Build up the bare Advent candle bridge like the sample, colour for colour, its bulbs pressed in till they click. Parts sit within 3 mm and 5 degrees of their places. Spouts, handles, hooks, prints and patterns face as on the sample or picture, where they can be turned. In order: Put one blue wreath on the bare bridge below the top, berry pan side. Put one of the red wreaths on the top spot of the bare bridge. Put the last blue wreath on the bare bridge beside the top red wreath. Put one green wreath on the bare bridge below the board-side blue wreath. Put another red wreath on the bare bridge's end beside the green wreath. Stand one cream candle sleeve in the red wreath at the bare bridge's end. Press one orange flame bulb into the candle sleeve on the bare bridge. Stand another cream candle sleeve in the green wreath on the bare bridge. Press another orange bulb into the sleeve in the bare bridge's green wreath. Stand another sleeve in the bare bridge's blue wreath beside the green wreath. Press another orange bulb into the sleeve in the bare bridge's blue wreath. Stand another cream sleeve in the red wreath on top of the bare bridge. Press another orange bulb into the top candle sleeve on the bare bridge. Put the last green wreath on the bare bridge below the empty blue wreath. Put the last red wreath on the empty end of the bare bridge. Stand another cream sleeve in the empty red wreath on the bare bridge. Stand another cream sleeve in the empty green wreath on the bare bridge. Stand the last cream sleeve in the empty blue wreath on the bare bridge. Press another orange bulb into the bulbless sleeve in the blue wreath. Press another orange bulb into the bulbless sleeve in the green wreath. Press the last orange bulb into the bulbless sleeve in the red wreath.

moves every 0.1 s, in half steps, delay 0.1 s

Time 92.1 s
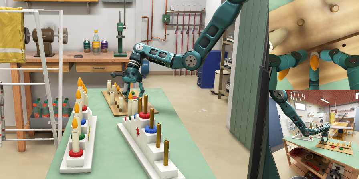C514 R494604615501600500560500580025t500478652i518510652m482510652e564551601

Rt500504500i496498500m504498500
R500500500t500504500i496498500m504498500
Rt500504500i496498500m504497500
Rt500504501i496497500m504497500
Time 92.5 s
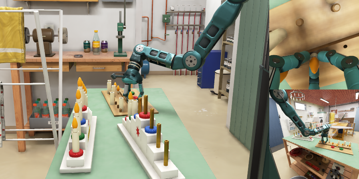C514 R494605615500600500560500580014t500484652i513508653m487508653e564551601

R500496500t500504501i499500500m502499500
R500476498t500503498i494497497m506497497
R500450492t500511493i483490489m517490489
R501428472t500519488i474485481m526485481
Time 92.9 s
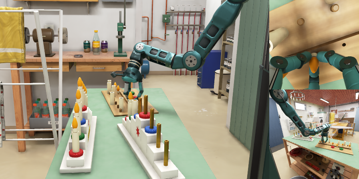C514 R494600614500600500560500580010t500486652i511507652m488507652e564551601

R501420450t500521487i472484478m528484478
R504422430500502500500i473484479m527484479
R504430418
R504440410500502500500
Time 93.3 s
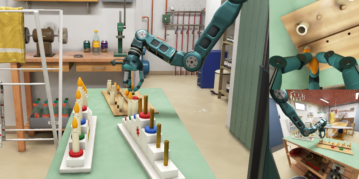C514 R495583600500600500560500580008t500487651i511506652m489506652e563552596

R504446406
R504452404498502498500
R504456402498504498500
R504460398
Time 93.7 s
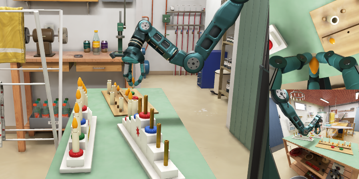C514 R495574583500600500561500579008t500487651i511506652m489506652e561552590

R505466396500502500500
R505470396500502500500
R505474396500504500500
R505478394
